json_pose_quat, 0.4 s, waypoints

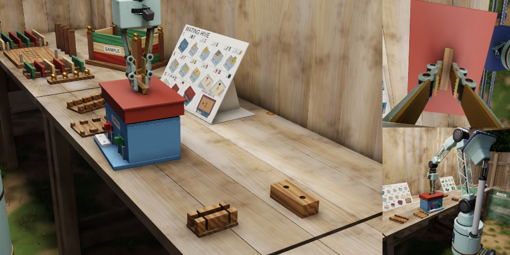R 439 -347 212, 0 0 -100, -74 67 -1, 19. Base. Camera -807 -1092 634, 84 39 -37, 42 -91 0
{"arm": {"position": [0.439, -0.347, 0.212], "rotation": [0.001, -0.407, 0.913, -0.002], "gripper": 0.019}, "base": [0.000, 0.000, 0.000]}

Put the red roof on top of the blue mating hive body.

{"arm": {"position": [0.440, -0.347, 0.205], "gripper": 0.009}}
